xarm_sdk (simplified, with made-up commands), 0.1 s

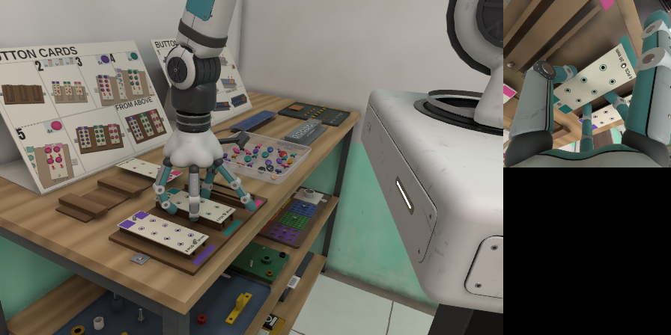R 429 -187 36, -2 0 -100, 32 95 0, 63, tips 0 -39 147, 105 -34 136, 23 32 147, -23 32 147, -105 -34 135. Base. Camera 264 410 393, 9 -91 -41, -99 -13 8
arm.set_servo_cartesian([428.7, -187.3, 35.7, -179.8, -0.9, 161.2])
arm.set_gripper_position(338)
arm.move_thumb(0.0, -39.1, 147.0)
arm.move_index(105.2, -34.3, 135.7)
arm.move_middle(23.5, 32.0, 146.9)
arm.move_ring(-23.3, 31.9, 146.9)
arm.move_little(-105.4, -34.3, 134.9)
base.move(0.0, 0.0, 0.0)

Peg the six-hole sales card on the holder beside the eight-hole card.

arm.set_servo_cartesian([428.9, -187.1, 32.5, -179.8, -0.9, 161.2])
arm.set_gripper_position(255)
arm.move_thumb(0.0, -36.8, 146.3)
arm.move_index(105.1, -34.2, 135.7)
arm.move_middle(22.2, 29.2, 145.9)
arm.move_ring(-23.1, 29.3, 145.8)
arm.move_little(-105.4, -34.4, 134.8)
